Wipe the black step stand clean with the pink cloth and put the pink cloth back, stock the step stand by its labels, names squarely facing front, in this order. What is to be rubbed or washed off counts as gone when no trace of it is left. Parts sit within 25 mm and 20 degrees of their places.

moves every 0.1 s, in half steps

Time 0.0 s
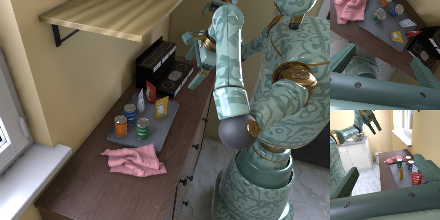C539 R567611554458508409409489541110e617672589 L528615441465590528496469595110e552611369

hold
R500500498
R499498494501498504500
R496496488499496508500e500500500 L502498500
R493492479498494512500e504500501 L502498500
R489490471497494517500e504502499
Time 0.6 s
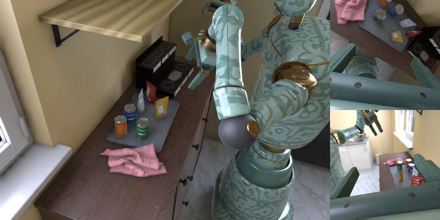C539 R566610551460505408409485538110e617672589 L528615441466590528495469595110e552611369

R486488464495492521500e502502498
R485486456494490523500e504502497
R484484450488490526500e504504497
R485480444484490529500e506506497
R485480442480492527500e506506497
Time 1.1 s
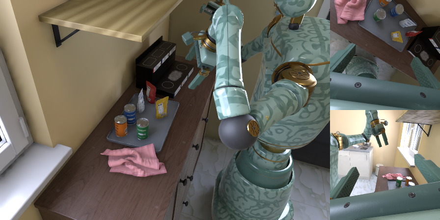C539 R562607540468491406411469533110e617673589 L528615441465590528495469595110e552611369

R483478442474494524500e509506494
R481480444469498521500e509508494
R477484447466502516500e509508494
R472492450463506508500e511508494
R464502455464512500500e513508494
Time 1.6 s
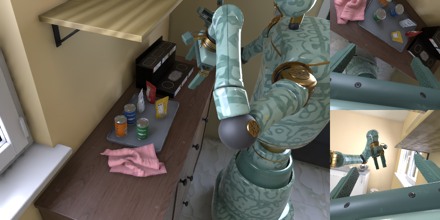C539 R556601523475458413417463542110e619674587 L528615441466590528495469595110e552610369

R457516458466520491500e513508494
R451532461471524484500e515508496
R448554464478528475500e515508496
R450576463485530468500e518508497
R454594463494530462500
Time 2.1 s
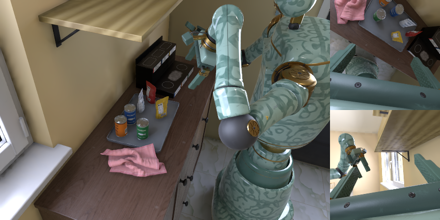C539 R543612513449445434426489566110e623677586 L528615441466590528495469595110e552611369

R461612462503528457500
R476626461511526456500e516504499
R490634461517522457500e518506497
R506636461523518456500e514502500
R517628467528512459500e511500502
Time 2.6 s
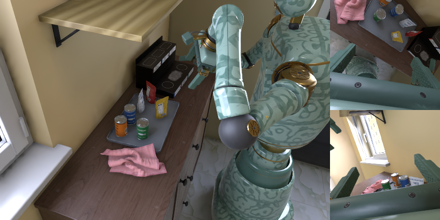C539 R537642503421474444441507580110e627679584 L528615441466590528495469595110e552610369

R528620471529508463500
R533608477529504467500
R535592480526502472500
R534574484523500478500
R531556489518500483500
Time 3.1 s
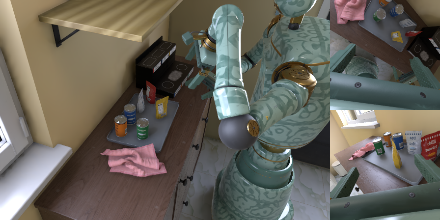C539 R546673496416515448447502585110e630679585 L528615441465590528495469595110e552611369

R521536495512498488500
R512518496
R502504498502500498500
hold
hold
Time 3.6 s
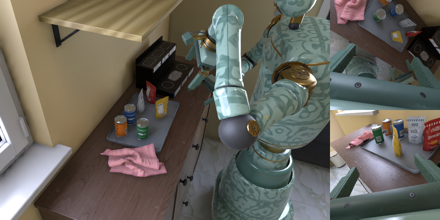C539 R549678495417523449447500585110e630679585 L528615441466590528495469595110e552611369

hold
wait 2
B501504502
B503513505
B505525509
B507535512
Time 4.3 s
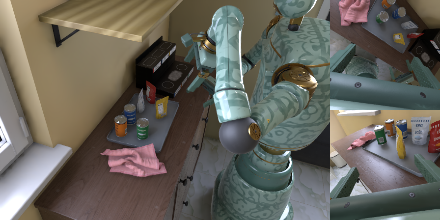C539 R546678489418522447446500584110e626679580 L527615435465590527494469595110e551610363

R499500496 B509544515
B511551518
B511557521
B512560522
R502498498 B512560522
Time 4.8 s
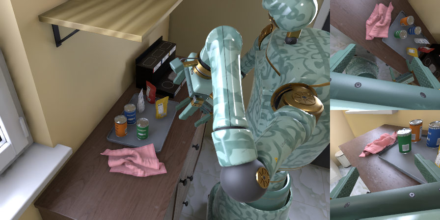C539 R533678456422523442440500580110e606679552 L517615400463590525487469594110e547611331

B512559521
B511555520
B510550518
B508542515
B507533511
